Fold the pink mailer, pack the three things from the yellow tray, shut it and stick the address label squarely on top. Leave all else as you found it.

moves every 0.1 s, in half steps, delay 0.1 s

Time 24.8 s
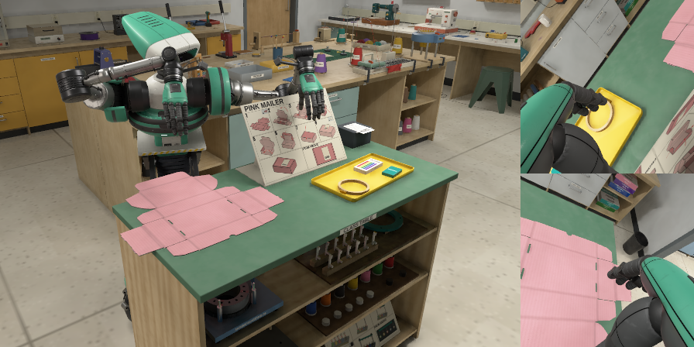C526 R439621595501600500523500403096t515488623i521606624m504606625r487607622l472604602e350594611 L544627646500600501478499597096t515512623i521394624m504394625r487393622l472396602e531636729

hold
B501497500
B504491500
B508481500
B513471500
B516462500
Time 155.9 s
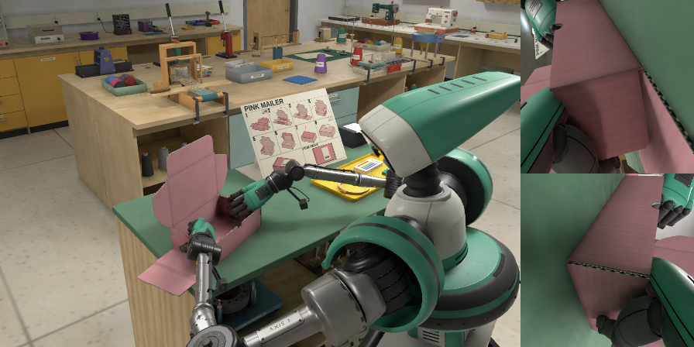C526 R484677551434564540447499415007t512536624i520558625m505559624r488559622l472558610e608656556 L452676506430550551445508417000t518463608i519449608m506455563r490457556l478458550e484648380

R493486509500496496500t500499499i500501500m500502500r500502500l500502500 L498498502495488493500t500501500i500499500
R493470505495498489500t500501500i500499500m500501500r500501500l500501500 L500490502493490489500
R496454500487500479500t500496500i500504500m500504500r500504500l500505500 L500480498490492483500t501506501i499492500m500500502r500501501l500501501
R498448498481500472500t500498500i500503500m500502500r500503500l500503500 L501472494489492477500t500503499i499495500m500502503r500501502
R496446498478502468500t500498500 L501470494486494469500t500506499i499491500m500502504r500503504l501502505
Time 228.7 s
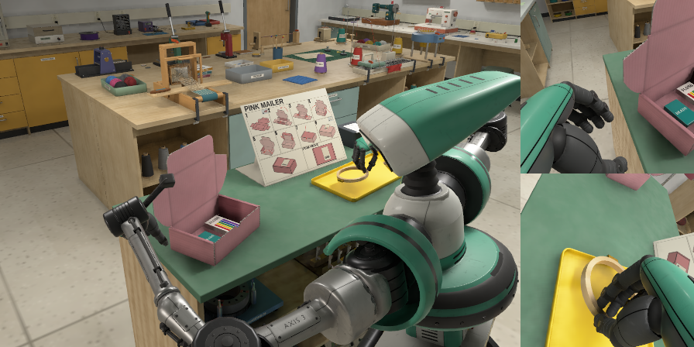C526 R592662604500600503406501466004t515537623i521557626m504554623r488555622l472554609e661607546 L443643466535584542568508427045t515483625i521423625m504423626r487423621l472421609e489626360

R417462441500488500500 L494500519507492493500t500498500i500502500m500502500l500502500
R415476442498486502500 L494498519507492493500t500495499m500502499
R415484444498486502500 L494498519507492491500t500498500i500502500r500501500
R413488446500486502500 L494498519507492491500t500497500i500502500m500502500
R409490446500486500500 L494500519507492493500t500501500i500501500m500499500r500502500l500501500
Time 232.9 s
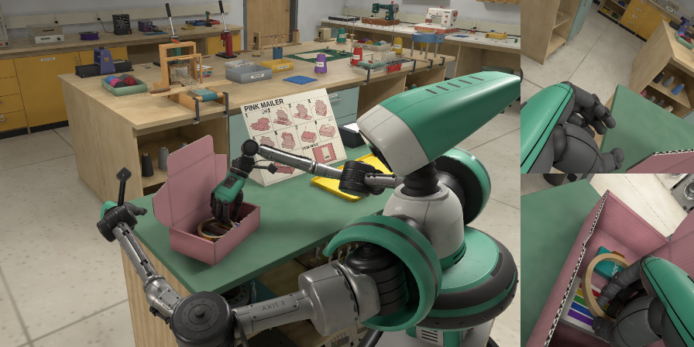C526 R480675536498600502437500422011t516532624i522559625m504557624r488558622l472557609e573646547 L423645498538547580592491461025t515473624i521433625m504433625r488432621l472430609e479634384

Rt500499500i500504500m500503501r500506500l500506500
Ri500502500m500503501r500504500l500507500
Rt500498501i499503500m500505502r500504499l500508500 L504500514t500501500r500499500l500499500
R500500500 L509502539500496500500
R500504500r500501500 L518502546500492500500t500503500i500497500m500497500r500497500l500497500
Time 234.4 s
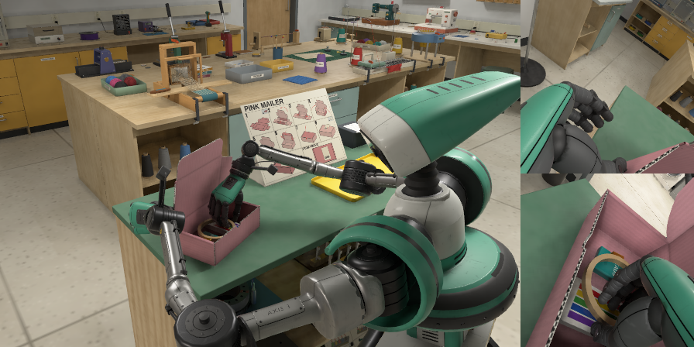C526 R479675536497600502437500423022t515527624i521563625m504564625r487565622l472568609e573646548 L438646501519544588598491484049t514485624i521421625m504421625r487421621l472419609e482631375

L531488539522500495500t502510500e497514512
L530488547524506495500t503507500i500501500m500501500r500501500l500501500
Ri501503501 L522486550523512493500t503504501i500501500m500501500r500501500
R502526502t500504499 L511492545519516494500t501496500i500504500m500504500r500504500l500504500
R502526502500498498500 L505492540516518496500t500494500
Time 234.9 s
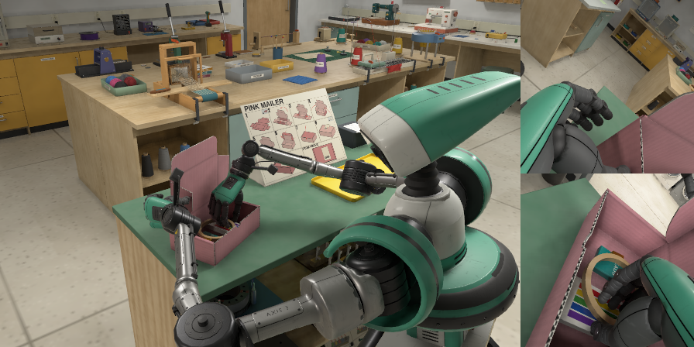C526 R479675536497600502437500423022t515528625i521564625m504565625r487565622l472568609e573646548 L445642511524527593597491478058t516493624i521420625m504420625r487419621l472418609e481635380

L504494534512518497500t499488500i500505500m500505500r500505500l500505500
Ri500503501 L501494528508516497500t500494500i500504500m500504500r500504500
L501496522504514498500t501495500i500504500m500505500r500505500l500505500
L498496518502512500500t501496500i500504500m500504500r500504500
Rt500503500 L496496517502512500500t501501500i500504500m500505500r500505500l501500500
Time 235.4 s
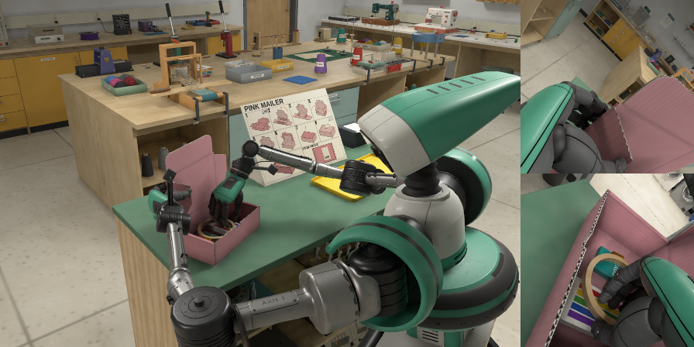C526 R479675536497600502437499422020t515529624i521564625m504565625r487565622l472568609e573646548 L447640517538519590592491463041t514483624i521426625m504427625r487426621l472424609e478628385

Ri501504502 L494498515502510498500i500504500m500504500r500499500
L495500511502508498500i500504500m500505500
L497502508502506500500i500504500m500504500r500498500
L499502508502504500500i500504501m500501500
Rt500501500i501506501 Li500504500
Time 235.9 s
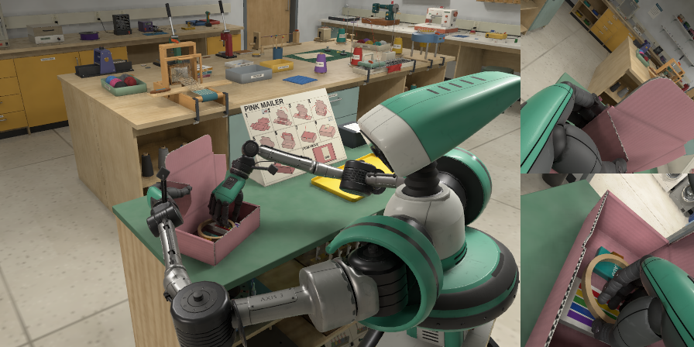C526 R479675536497600501437499422019t515530624i521563625m504565625r487565622l472568609e573646548 L447640519545517588589491456037t514484624i521433625m504432626r487426621l473423609e478633388

Lt501498501i501500500m500501500
Lt501491500i500503499m500503499
Rt500499500 Li500502499
Ri500506502 Lt501491499i499504499m500504499r500501500
Rt500498500 Lt501492499i500506499m500505499
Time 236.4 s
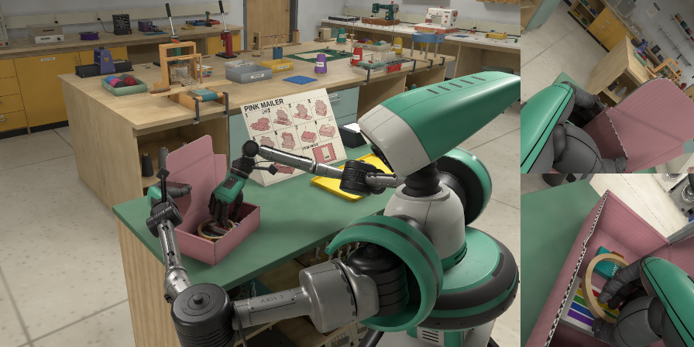C526 R479675536497600502437499422018t515531624i521564625m504565625r487565622l472568609e573646548 L448640520546517587589491455031t514480624i521435625m504433625r487426621l473423609e478633388

Lt501492499i500506499m500506499
Rt500498501 L496502502t501492499i500506499r500501500
Lt501491498i500506499m500505499
Rt500497501i501507502 Lt500490498i500506499m500506499r500501500
Ri501508502 Lt500490498i500507498m500506499r500501500
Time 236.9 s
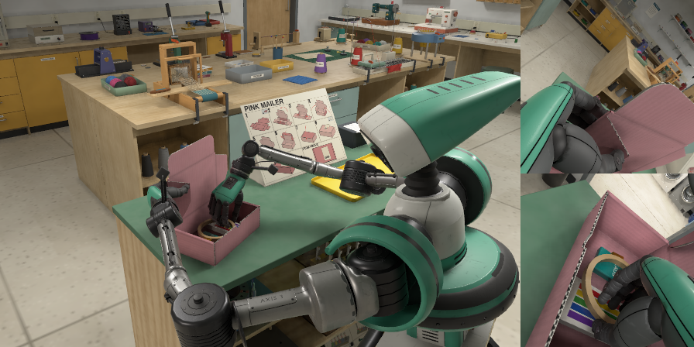C526 R479675536497600501437499422019t515531624i521564625m504565625r487565622l472568609e574646548 L447640520546517587589491455018t515473623i521440625m504438625r487428621l473423609e478633388

Lt500491498i499507498m500506498r500502500
Rt500496500 Lt501491498i499507498m501506498
Lt501490497i499507498m501506498r500502500
Rt500495500 Lt501490497i500507498m501506498r500502500
Ri501509502 Lt500490497i500507498m500506498
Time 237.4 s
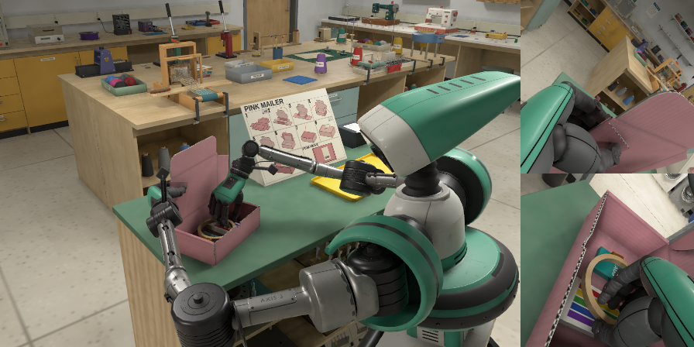C526 R479675536496600501437499422021t515529624i521564625m504565625r487565622l472568609e574646548 L447640520546517587589491455005t515465622i520446623m505444624r487430621l473423609e478633389

R502524502i501509501 Lt501489497r500502500l500501500
R502508502t501499501 L498504500t501487496i500508497m500506498r500502500
R502490502 L498508500t501486495i499509497m500507498r500502500
R502462500t500502500i500500501m500499500 L498510500t501484494m500508497r500503499
R504434502t500508498i499492498m500498499 L500512500t501483494i499510496l500501500
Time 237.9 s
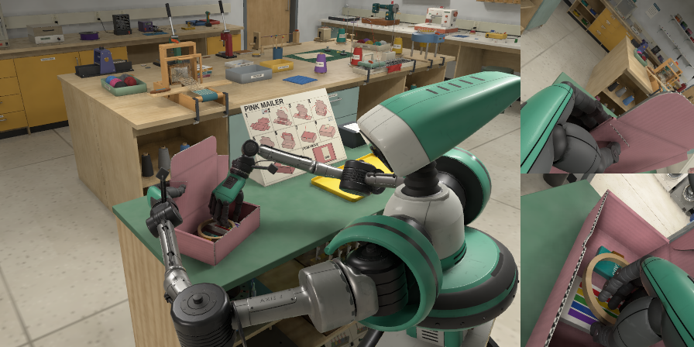C526 R480674536498600502437500422027t515526625i522571626m504565625r487565622l472568609e573645548 L447640520545517588589491455004t515465622i521448624m504445624r488433621l473424609e478634388

R519414504t500502500i499494499m500499500 L502516500t501481493i500511495m501508496r500502500
R533408506 L500518500t501480492i500512495m501509496
R535422510498504498500 Lt501479492r500502500l500501500
R532446514496508496500t500498500i500502500m500502500r500501500 Lt500478491i498513495m500510496r500502500
R527464523491514495500 Lt500476490i498513494r500503499l500501500
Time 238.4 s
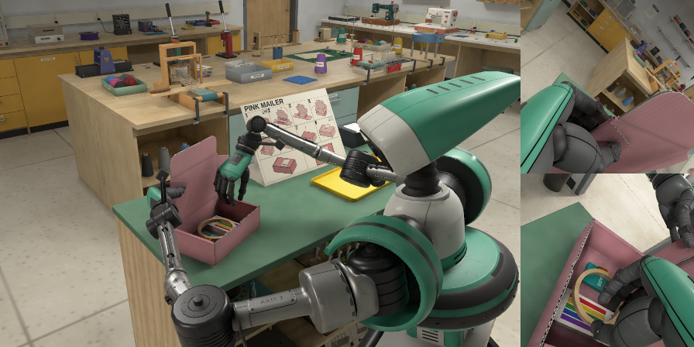C526 R486654537498600502436500423020t515529625i521564625m504564625r487565622l472568609e576639552 L447640520545516588589492455003t516465623i522448624m505446625r488436621l473425609e479634388

R523470527489520493500t500498500i500502500m500503500r500502500l501502500 Lt500475489i498514493m500511495l500501500
R522472534485526490500 Lt501473488i498515493r500502500l500502500
R518476536482530488500t500498500i500502500m500502500r500502500l500502500
R517480540480534488500e522488514
R513484539480534488500t500498500i500502500m500501500r500502500l500502500 Li500516493m501512495r500502500l500502500
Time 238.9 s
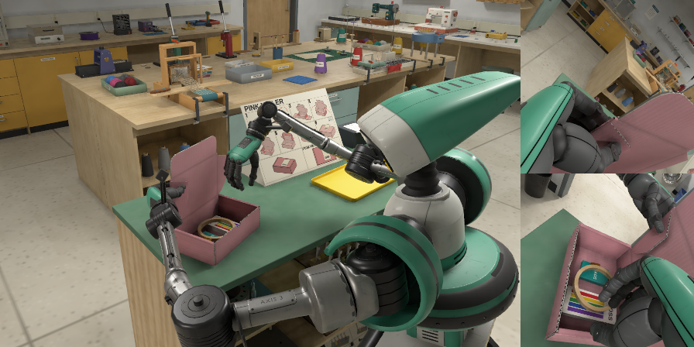C526 R492647543504600491423497436025t515527625i521567625m504567625r487568622l473570609e579637554 L447640520545516588589492455003t515465623i520448624m504446625r488439621l473427609e478634388

R511488539480534488500m500501500
R508490537480534488500t500498500i500502500m500502500r500502500l500502500
R507492539481534490500i500501500 L500520502496502498500t501472488i502516492m502511494r500502500l500502500
R504492538481534490500i500501500
R501494538480534488500
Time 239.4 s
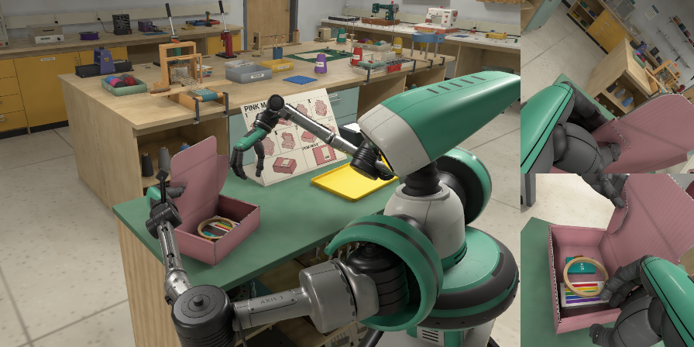C526 R495643553508595471407497464030t515524624i521570625m504570625r487570622l472572609e584635557 L447640520546516588589492455003t515466623i519449624m504447625r488441621l472430609e479635389

R499494538480534488500 Li499514493r500502499l500502500
R496496535483532490500
R494496533483530494500
R494498531483530496500 Lt499472487i503516492l500502500
R494498531482532500500
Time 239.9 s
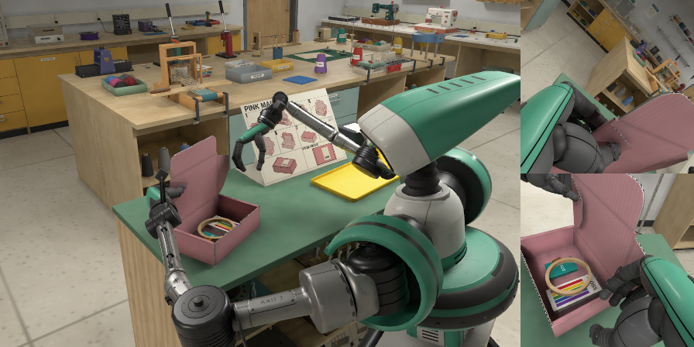C526 R495641561505588454400501492031t515524624i521570625m504570625r487570622l472572609e585635558 L447640520546516587589492455003t515465623i517449624m505447625r488443620l472432609e479635389

R494500531482532502500
R493500529481534506500 Ll500502500
R493500529481534508500
R493500527479534509500
R491502529479534509500e531518506 Lt498472488m499512494l501502500
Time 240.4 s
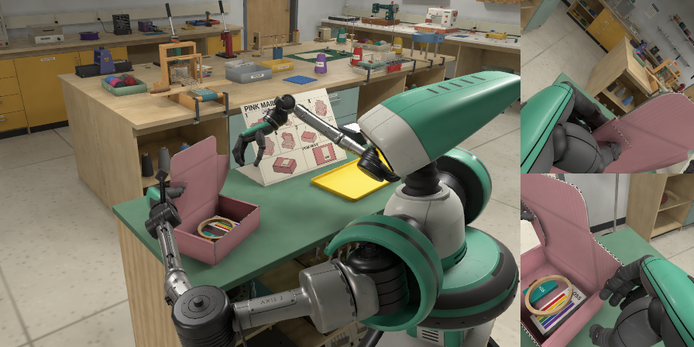C526 R493640568486579441402498520031t515524624i521570625m504570625r487570622l472572609e592639559 L447640520546516587589492455003t515465623i518449624m505447625r488443620l472435609e479635389

R489502529479534509500e531518504
R490504531479532509500e525518503
R486502534477530509500e516516500 Lt498472487m502511494l500502500
R478508535474528505500
R466510536472526503500t500502500i500498500m500497500r500497500l500498500
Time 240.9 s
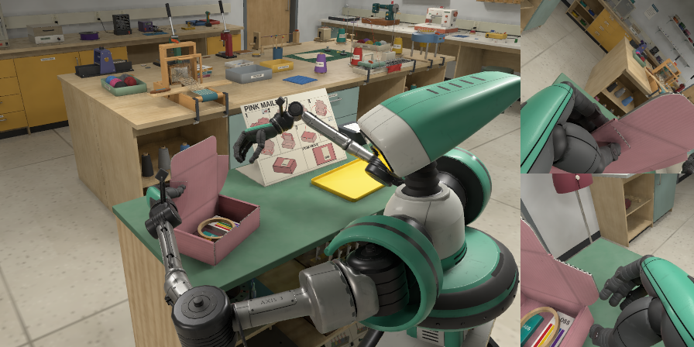C526 R489640575464565433412499547031t515524624i521570625m504570625r487570622l472572609e596643559 L447640520546516587589492455003t514466623i518449624m503447625r487443620l473437609e478635389

R442516535470524504500t500505499m500499500 Ll500502500
R421520532470524504500t500502500m500498500
R417520512476520501500t500504500i500498500
R427516493484516498500t501505499i500497499m500498499 Lt497472488m501512494l500502499
R451510474492512497500t500503499i500499499m500499499r500501500
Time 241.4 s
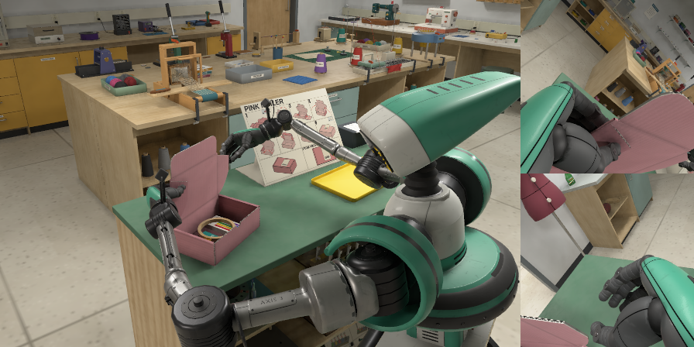C526 R473643581450548428422511561024t515528624i521567625m504568625r487568622l472570609e583642555 L447640520546516587589492455003t515465623i518449624m504447625r487443620l473440609e478635389

R475508463495512495500t500498500i500502500m500501500r500502500l500501500
R512506464500514496500t499490501i500507501m500506501r500505500l500505500
R539504469500518500500t500493501i500504501m500504501r500503500l500503500
R545506471500522500500t500489500i500508500m500508500r500507500l500507500e587526520
R534504466500522500500t500494500i500501500m500501500r500501500l500501500
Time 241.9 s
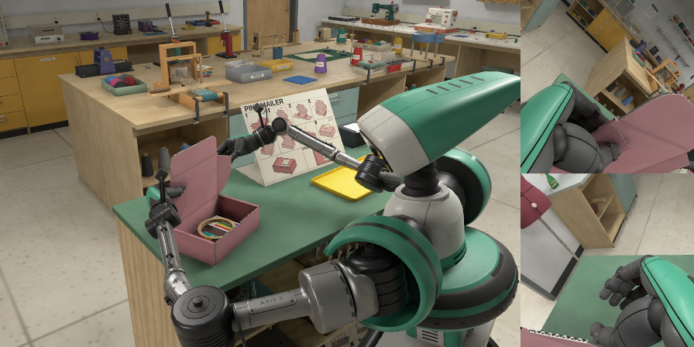C526 R473645573441547434431514571031t515525624i521571625m504571625r487572622l472574609e595648557 L447640520546516587589492455003t514466623i518449624m502447625r487443620l473441608e479635389

R517502456500518500500t500488500i500506500m500506500r500506500l500506500
R504502449500512500500t501485500i500507500m500507500r500507500l500507500
R489500445t501485500
R480496446498498500500t501491500i500501500m500501500r500501500l500501500
R466494448498488500500t502494500i500499500m500499500r500500499l500499500 Lt496472487m503512493r500501500l499501500
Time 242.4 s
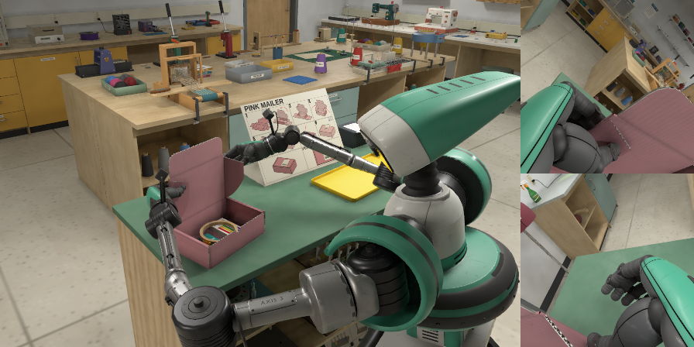C526 R476644562434547441440514579054t514511624i521580625m504581625r487581622l472583610e601650558 L447640520546516587589492455003t514465623i518448624m502447626r487443620l472439609e479635389

R458494453500480500500t502501500i500497500m500497500r500497500
R455494461500474498500t501506501i500496500m500496500r500496500l500496500
R460494468500472498500t501509500i500495500m500495500r500495500 Lt496474488i502519491m499513492l499504499
R467494478500476500500t501505500i500495500m500495500r500495500
R474496485500480500500t500506500i500495500m500495500r500495500l500495500
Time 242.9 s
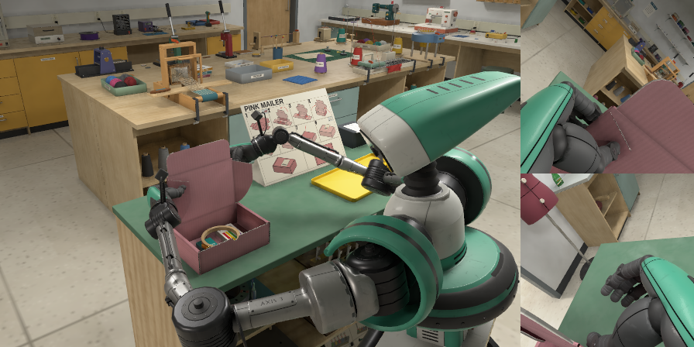C526 R469643552445547431428515567044t515517624i521576625m504576625r487576622l472579610e591649556 L447640520547516587588492454003t514464623i518447625m506446626r487442621l472438609e479636389

R481496490500484500500i500495500m500495500r500495500l500491500 L498518500
R485496494500486500500t500506500i500493500m500493500r500495500l501494500 Lt496474489i501518492r501502499
R492498497500492500500t500509500i500495500r500495500l501495500
R496500498500496500500t500504500i500495500m500495500r500495500l500494500
Rt500504500i500496500m500496500r500495500
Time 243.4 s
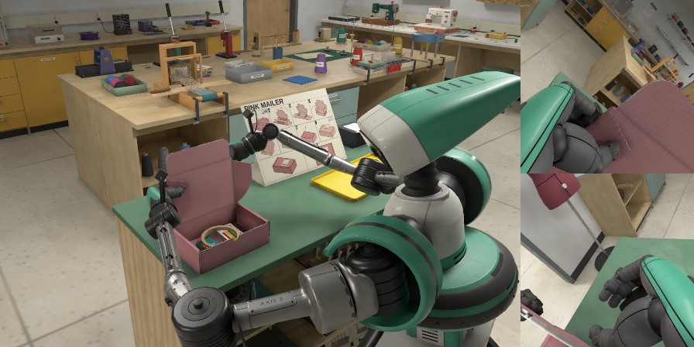C526 R465642549455547424419514557025t515527624i521566625m504566625r487568622l473570610e584647553 L447640520547516587588492454003t514465623i520447625m502447626r488442620l472438609e479636389

Rt500501500i500499500m500499500r500496500
Rt501508498i500497499m500498499 Lt495474488i500517492r500502500
Rt500502500i500498500m500498500r500498500l500497500
Rt500504500i500496500m500495500r500496500l500496500
Rr500496500
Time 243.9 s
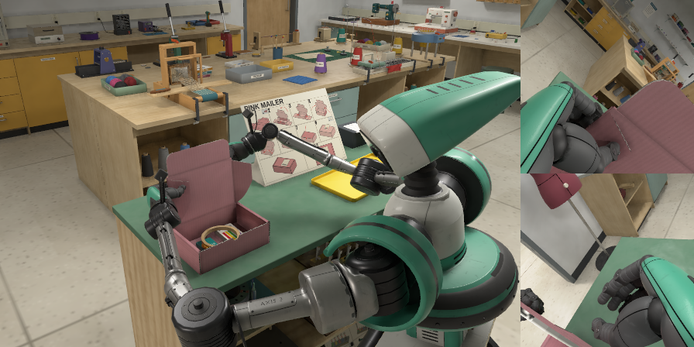C526 R465642549455547424419514557016t516532624i521562625m504563625r487563622l472564610e584647553 L447640520547516587588492454003t514465623i520447625m502447626r487443621l472438609e479636389

Rt500503500i500497500
Rt500506498i500497499
Rt501515495i500492497m500496498 Lt494475489m503514492r500503499
Rt500499500i501500500m500499500
Rt500503499i500498499m500498499
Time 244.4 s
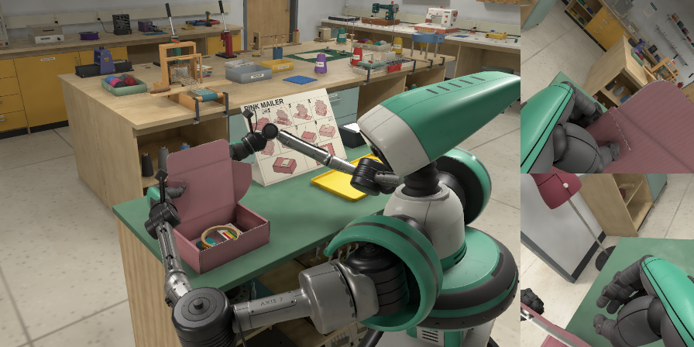C526 R465642549455547424419514557000t516542621i521555623m504557624r487559622l472561610e584647553 L447640520547516587588492454003t514465623i520447625m501447626r487443621l472438609e479636389

Rt501507497i499496499m500498499
Rt501512496i499494498m500497499
Rt499496503i500501502m500497501r500495500l501494500
Rt499494504i501500502
Rt499496503i500499501m500498501r500494500l500493499
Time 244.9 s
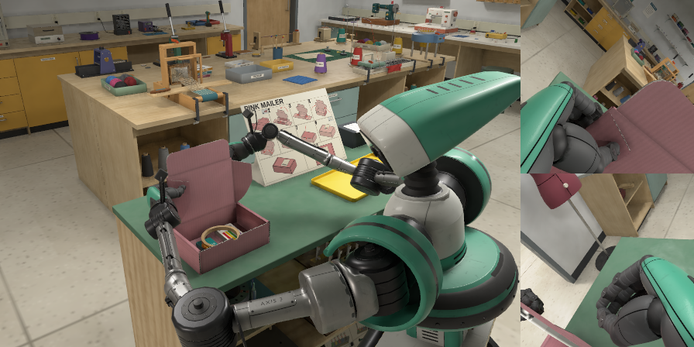C526 R465642549455547424419514557000t516544621i521555624m504555624r487558622l472560610e584647553 L447640520547516587588492454003t514465623i520447625m501447626r487443621l472438609e479636389

Rt500502501i500496500m500496500r500495500
Rt500504500i500495500m500497500
Rt501510496i500494498m500498499
Rt503522491i499487495m501494498 Lt493475489i500516493m504515491l500504499
Rt503525489i499486494m501493497
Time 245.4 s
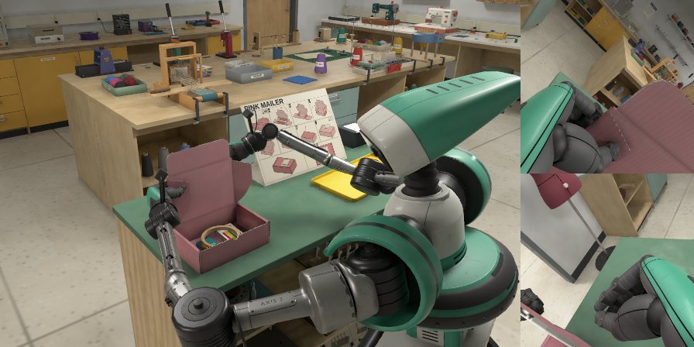C526 R465642549455547424419514557000t515543624i521552625m504551625r487551622l472553609e584647553 L447640520547516587588492454003t514465623i520447625m501447626r487443621l472438609e479636389

Rt502515494i499491496m500496498
Rt501504498i499496498m500499499
Rt500499500i498498499m499500500
R496502502
Rm500499500
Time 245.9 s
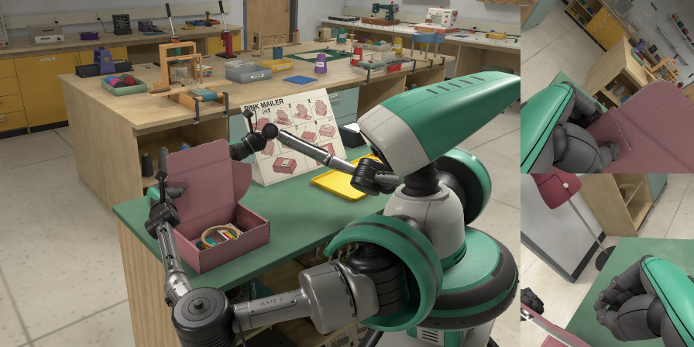C526 R465642549455547424419514557000t515544623i522553626m504550625r487551622l472553609e584647553 L447640520547516587588492454003t514465623i520447625m503447626r487443621l472439609e479636389

hold
hold
R515498526502512502500 L498522500
R532494551502522504500t500500499i500499500m500501500r500501500l500501500 L498524500
R547492561502528504500t500493500i500505500m500507500r500507500l500506501e568502526 L498526500
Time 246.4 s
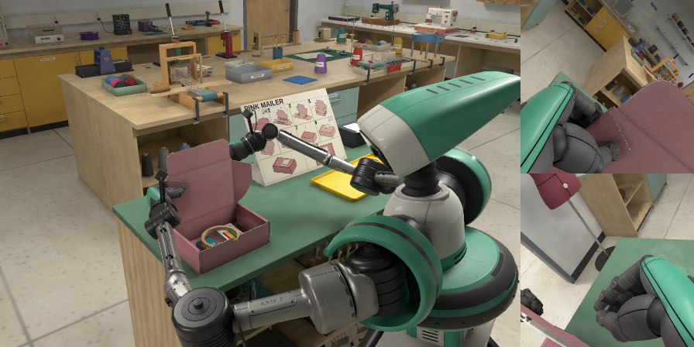C526 R466642553451547427422513561000t515543624i522552626m504550625r487551622l472553609e588648555 L447640520547515587588492454003t514465623i520447625m503447626r487443621l472439609e479636389

R550494550502528502500t500495500i500503500m500505500r500505500l500504500 L498530502
R555496542502530502500t500490501i500509500m500509500r500508500l501507500 L498532502
R560496531500530502500t500496501i500504500m500504500r500504500l501504500 L498534502t505472487i500517492m502509495r501503499l501503500
R563496525500528500500t500492501i499508500m500508501r500508500l500508500
R561496521500526500500t501498501i499502500m500503501r500503500l500504500 L498534502
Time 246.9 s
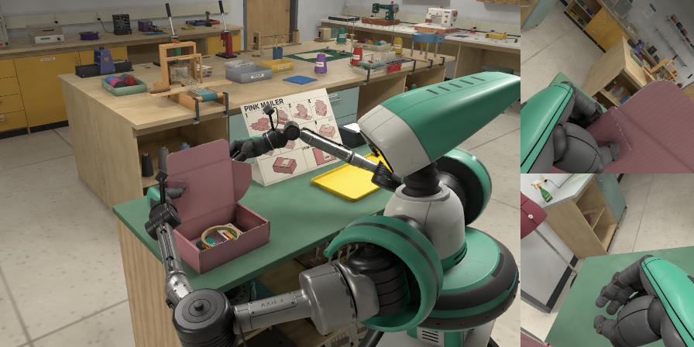C526 R480640564433547442439510579010t514534624i522560626m504559625r487559622l473561609e607648560 L447640520547515587588493454003t516465623i519447625m504447626r487443621l473439609e479637389

R548498510500522498500t501493500i499507500m500507500r500508500l500508500
R532500498498518498500t500499500i500501500m500501500r500502500l500502500
R522500485500512500500t500494500i500506500m500506500r500506500l500506500
R517502476500510500500t500499500i500501500m500501500r500501500l500501500
R515502470500512500500t500493500i500506500m500507500r500506500l500506500
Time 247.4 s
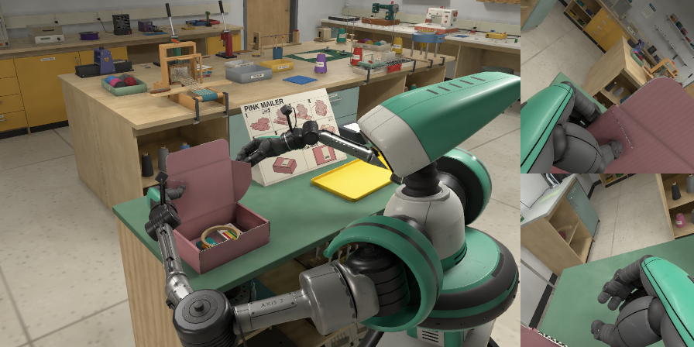C526 R490639564424547454453510588023t515528625i521566626m504566626r487567622l472569609e617647560 L447641520547516587588493454003t518464623i518446625m505446626r488443621l474439610e479637389

R508502469500514498500t500499500i500501500m500501500r500501500l500501500
R507502471500516498500t500494500i500506500m500506500r500506500l500506500
R505504471500516500500t500490500i500508500m500508500r500508500l500508500
R502504480t500488500
Rt500488500e500496502
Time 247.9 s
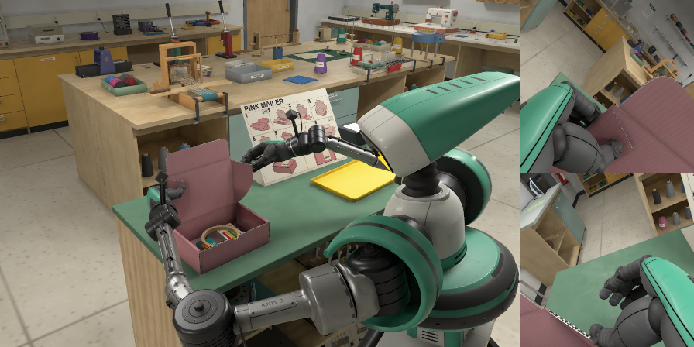C526 R493640557419547465465510593038t515522624i521574626m504575626r487575622l472577609e618649559 L447641520547516587588493454003t518464623i518447625m505446626r488443621l474439610e479637389

Rt500490500
R498502502t500491500
hold
hold
hold
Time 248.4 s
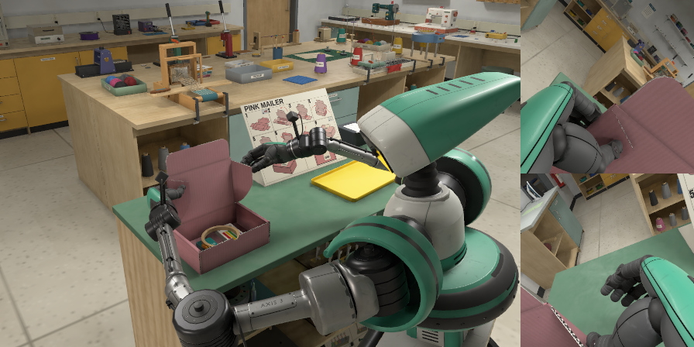C526 R493640557419547465465510593048t515514624i521577626m504577626r487578622l472580609e619648560 L447641520547516587588493454003t518464623i518447625m505446626r488443621l474439610e479637389

Rt500496500
R496502496500502498500t500493500i500504500m500504500r500504500l500504500
R486506484500506498500
R476510469500508500500t500493500
R467510460t500494500i500502500
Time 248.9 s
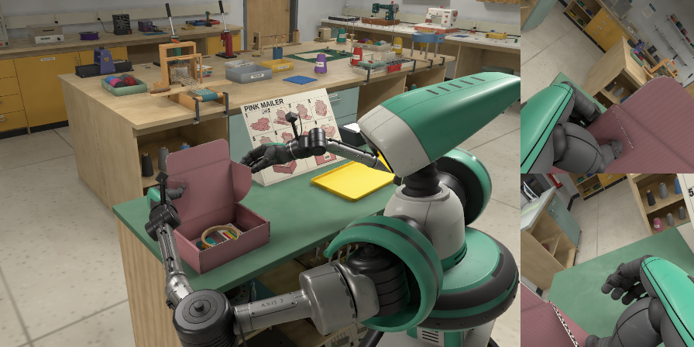C526 R491640554418547467468510594055t515510624i521581626m504581626r487581622l472583609e615650559 L447641520547516587588493454003t518464622i518447625m505446626r488443621l474439610e479637389

R461510456500500500500t500499500i500499500m500499500r500499500l500499500
R453508459500490500500t500507500i500497500m500498500
R447506464500482500500t501514499i500494499m500496499r500494500l500495500
R449504474500476500500t502524497i500489499m500494499
R453504481500474498500t502523496i500488498m500493498r500493500l500493500
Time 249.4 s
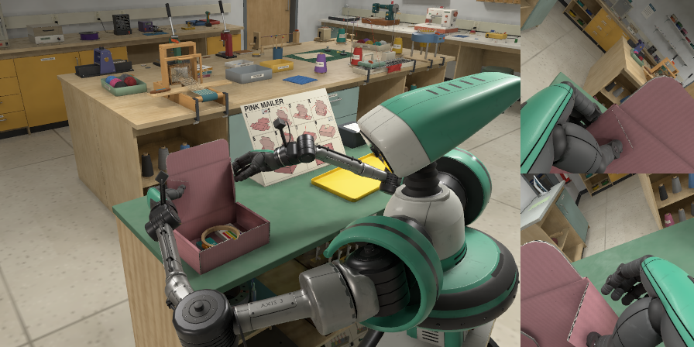C526 R481641544422547459459510591040t515521624i521575625m504577625r487577622l472579609e604653557 L447641520547516587588493454003t518464622i518446625m505446626r488443621l474439610e479637389

R462504488500476498500t502527492i499485497m501490498r500495500l500494500e478488501
R469502494500480500500t502520493i499487497m501491498r500493500l500493500 L500528500
R477500497500484502500t501510498m500492500r500493500l500493500
R481500496500486500500t500495503i500493499m500496501r500492500l500493500
R488500497i500494499l500495500
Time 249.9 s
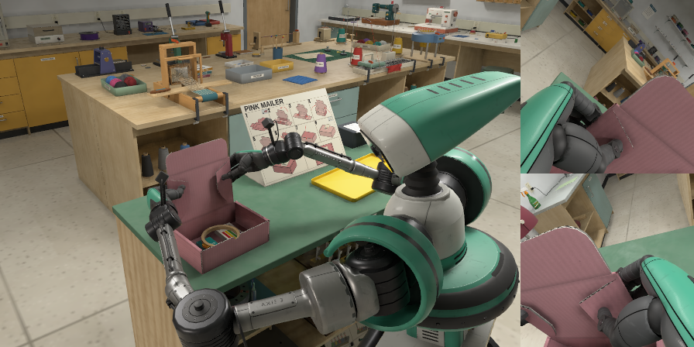C526 R475642542430547446444510582007t516542619i520563623m504565624r487567622l472569609e600651557 L447641520546516587589493454002t519464622i517446625m505446626r488443621l474439610e479637389

R492500499498496500500t500498501i500494499m500498500
R496502498t501508497i500494499m500498499
Rt501513495i500494498m500497499
Rt502513495i500493498
Rt501511495i500490496m500496498r500498499
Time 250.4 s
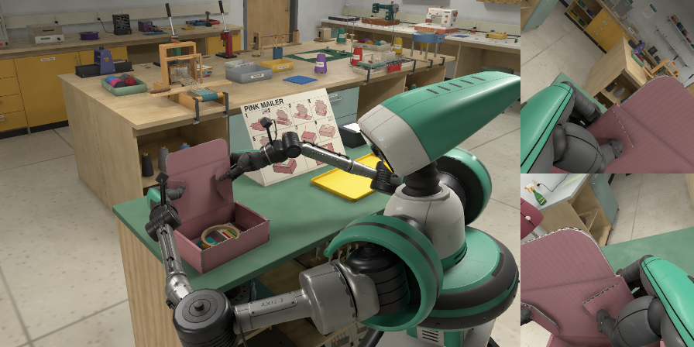C526 R474642541431547445442511581005t516542620i520561623m504563623r487564622l472566609e599651557 L447641520546516587589493454002t519464622i517447625m505446626r488443621l474439610e479637389

Rt501511495i500489496
Rt502514494i500485495m500492498r501494498l500495500
hold
Rt502515494m500492498
Rt502517493i499485495m500492498l501497499
hold
Rt502518492m501492497
Rt502519492i500484495m501491497l501499500
R496502500500500500500
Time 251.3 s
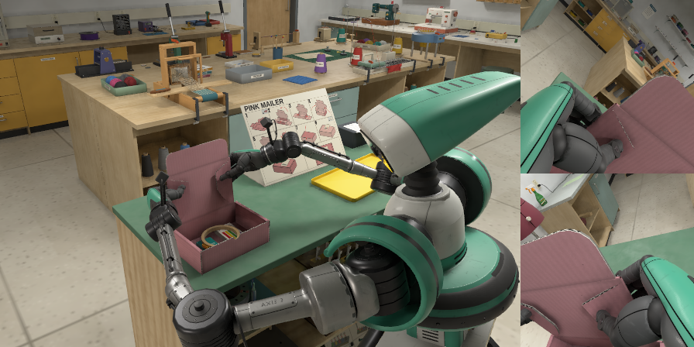C526 R474642542431547445442511581003t516542621i520559624m504560624r488562621l472563609e599651557 L447641520546516587589493454002t519464622i517446625m505446626r488443621l474439610e479637389

hold
Rt503522490i499484493m500490496l500499500
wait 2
R498502498500500498500t502519492i500486495l499499500 L500524502
Rt501513495i500490497m500494498r500499500 L500522502
Rt500504498i500496499m500498499l500499500 L500520502
R498502498t500500499i499500500m500500499r500500499l501500500 L500518500
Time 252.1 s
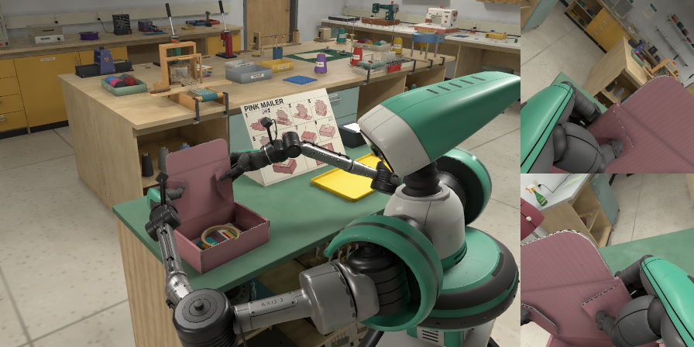C526 R474642542431547445442511581004t516541622i521559625m504560625r488561621l472562609e600651557 L447641520546516587589493454002t519464622i517446625m505446626r488443621l474439610e479636389

R500502500t500499500i499501500m500501500r500501500l500501500 L500516500
R500502502500502498500t500501500i500500499m500499500r500501500l500501500 L500514502
R502502504t500501500i500500499m500501500r500501500l500502500
R507502505500504500500t500498500i500502500m500502500r500503500l500503500 L500514500
R517502506500510500500t500488501i500510500m500510499r500509500l500509500 L500514500
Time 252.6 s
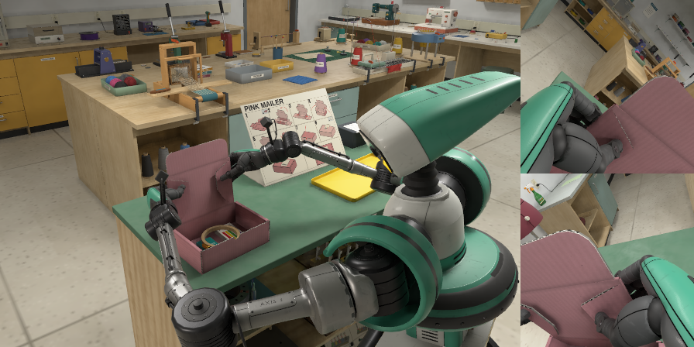C526 R474642542431547445443511581007t516539622i520561625m504562625r488563621l473564610e600651557 L447641520546516587589492454002t518464622i517446625m505446626r488443621l474439610e479636389

R529500509500516500500t500491502i500506501m500505500r500503500l500503500
R542500513500520500500t500485501i500508500m500507500r500507500l500507500
R553502520500524500500t499489501i500503500m500502500r500503500l500503500
R558504533500524500500t500484500i500507500m500507500r500507500l500508500
R556502546504522498500t500495501i501503500m500502500r500504500l500503500
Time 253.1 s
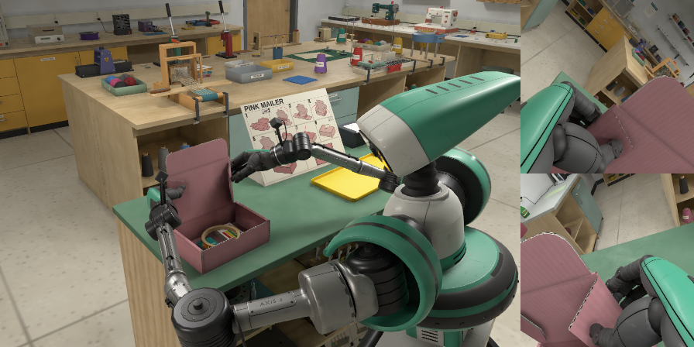C526 R484642546423547457457511589036t515521624i521572625m504572625r488572621l473573610e610652558 L447641520546516587589492454002t518464622i517447625m505446626r488443621l474439610e479636389

R531488545513512494500t500496500i501507500m500507500r500508500l500507500
R506472534523502489500t500501500i500504500m500503500r500504500l500504500
R487458526530494484500t500498500i500505500m500505500r500504500l500506499
R484450522534490482500t500499500i500501500m500502500r500501500l500502499e463458512
R484444520536490482500
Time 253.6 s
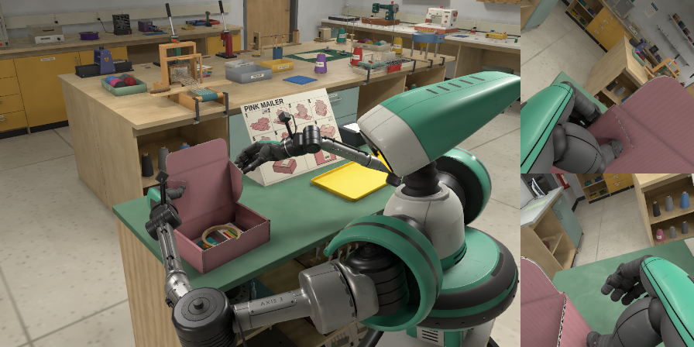C526 R488636556425559470461498592049t515515624i521579625m504579625r488580621l473581609e609645561 L447641520546516587589492454002t518464622i517446625m505446626r488443621l474440610e479636389

R484442518536490484500t500501500r500498500l500499500
R478444517534490482500i500499500m500499500
R470444518534492480500t500503500i500497500m500497500r500498500l500497500
R460442517534492478500t500504500i500498500m500499500r500498500l500498500
R451444514531492476500t500510499i500495500m500498500r500497500l500497500
